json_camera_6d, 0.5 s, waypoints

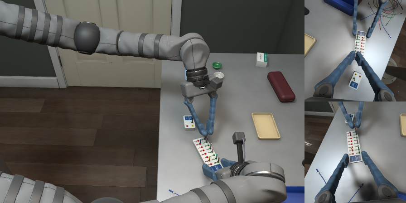R 185 190 883, -19 7 98, 95 -22 21, 44. L 166 90 938, 19 96 20, -95 23 -22, 1. Camera 779, -1 -71 -70
{"right": {"position": [0.185, 0.190, 0.883], "rotation": [-0.234, -0.972, 0.026, 0.953, -0.224, 0.206], "gripper": 0.044}, "left": {"position": [0.166, 0.090, 0.938], "rotation": [0.254, 0.149, -0.956, -0.948, 0.232, -0.216], "gripper": 0.001}}

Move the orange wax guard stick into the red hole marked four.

{"right": {"position": [0.184, 0.195, 0.887], "rotation": [-0.235, -0.972, 0.033, 0.952, -0.223, 0.210], "gripper": 0.034}, "left": {"position": [0.161, 0.094, 0.924], "rotation": [0.256, 0.149, -0.955, -0.949, 0.230, -0.218], "gripper": 0.000}}
